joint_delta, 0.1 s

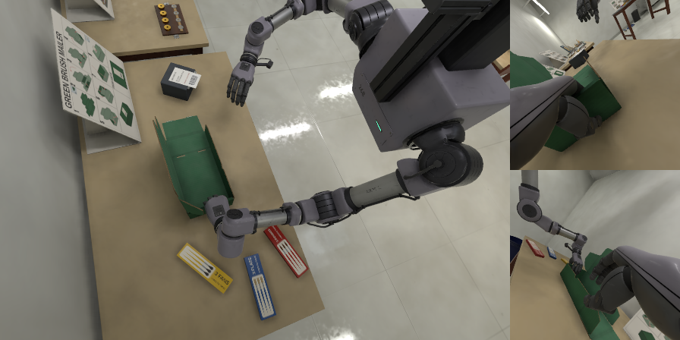R joints -22 69 120 142 -34 -88, 377 -249 943, 30 57 -77, 35 68 64, 30, tips 15 25 125, 22 69 126, 5 69 126, -13 69 121, -33 70 110. L joints 23 -2 81 47 -95 -76, 518 104 803, 2 -21 -98, -8 97 -21, 3, tips 16 -42 121, 22 -60 125, 5 -60 125, -12 -61 120, -31 -62 109. Torso joints 454. Base. Camera 598 332 1718, -24 -35 -91, -96 23 17

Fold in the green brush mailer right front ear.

R499502499505500496500t500500500i500500500m500500499r500500500l500500500 L498500499501501499497t505475486i499518492m500510496r500501500l499501500 B500500500
